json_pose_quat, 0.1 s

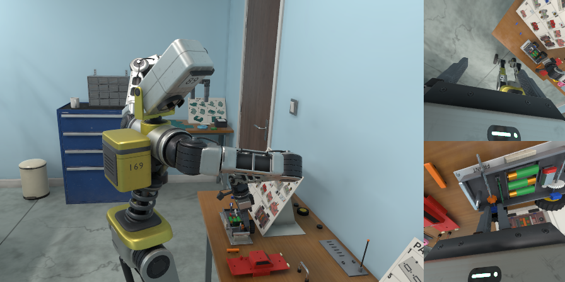R 379 -125 67, 20 -11 -97, 46 89 0, 15. L 419 312 519, 0 0 -100, 0 -100 0, 110. Base. Camera -400 -933 721, 57 78 -27, 81 -58 4
{"right": {"position": [0.379, -0.125, 0.067], "rotation": [0.113, 0.237, 0.965, -0.029], "gripper": 0.015}, "left": {"position": [0.419, 0.312, 0.519], "rotation": [0.000, 1.000, 0.000, 0.001], "gripper": 0.110}, "base": [0.000, 0.000, 0.000]}

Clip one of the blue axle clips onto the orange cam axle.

{"right": {"position": [0.379, -0.125, 0.060], "rotation": [0.110, 0.236, 0.965, -0.029], "gripper": 0.000}, "left": {"position": [0.420, 0.312, 0.518], "rotation": [0.000, 1.000, 0.000, 0.000]}}
